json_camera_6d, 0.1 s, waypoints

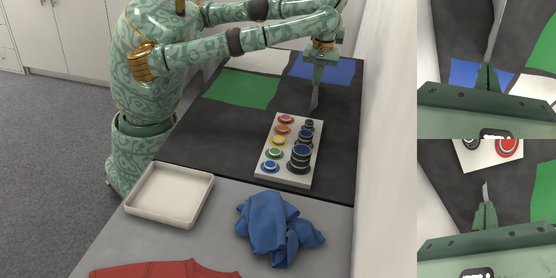R 365 -194 1312, 0 80 60, -94 -20 27, 2. L 428 -299 1443, 1 79 61, -94 -20 27, 2. Base. Camera 1553, 0 -79 -61
{"right": {"position": [0.365, -0.194, 1.312], "rotation": [-0.334, 0.564, -0.755, -0.943, -0.200, 0.268], "gripper": 0.002}, "left": {"position": [0.428, -0.299, 1.443], "rotation": [-0.341, 0.578, -0.741, -0.940, -0.203, 0.274], "gripper": 0.002}, "base": [0.000, 0.000, 0.000]}

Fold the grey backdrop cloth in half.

{"right": {"position": [0.355, -0.191, 1.320], "rotation": [-0.336, 0.562, -0.756, -0.942, -0.206, 0.265], "gripper": 0.000}, "left": {"position": [0.418, -0.295, 1.448], "rotation": [-0.327, 0.582, -0.744, -0.945, -0.198, 0.261], "gripper": 0.000}, "base": [0.000, 0.001, 0.000]}
